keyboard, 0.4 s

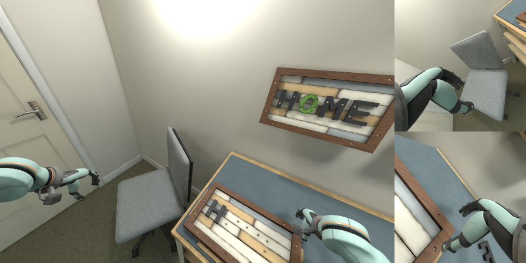R 370 547 221, -1 100 0, 46 0 89, 71, tips 13 -3 104, 18 81 105, 4 81 105. L -370 414 278, -1 100 0, -17 0 -98, 41, tips 13 -12 105, 18 -66 105, 3 -66 106. Base. Head 0 27. Camera 622, 0 54 84, 100 0 0

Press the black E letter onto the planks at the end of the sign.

R> d99 f1 s27 e28
